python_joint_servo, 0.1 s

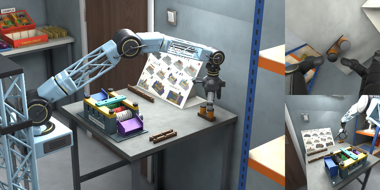R joints 21 54 3 55 -2 71 -57, 888 -297 74, 0 0 -100, 79 62 0, 46, tips 0 -36 158, 30 124 157, 0 33 160, -30 120 161. Torso joints 387. Base. Camera -761 -1801 1104, 57 72 -40, 78 -62 0
arm.servo_j([0.363, 0.951, 0.045, 0.957, -0.043, 1.237, -0.986])
arm.gripper.move(0.046)
arm.move_thumb(0.000, -0.036, 0.158)
arm.move_index(0.030, 0.124, 0.157)
arm.move_middle(0.000, 0.033, 0.160)
arm.move_ring(-0.030, 0.120, 0.161)
torso.move(0.387)
base.move(0.000, 0.000, 0.000)

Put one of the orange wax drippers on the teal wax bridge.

arm.servo_j([0.363, 0.954, 0.045, 0.958, -0.043, 1.232, -0.986])
arm.move_index(0.030, 0.124, 0.158)
arm.move_ring(-0.030, 0.124, 0.158)
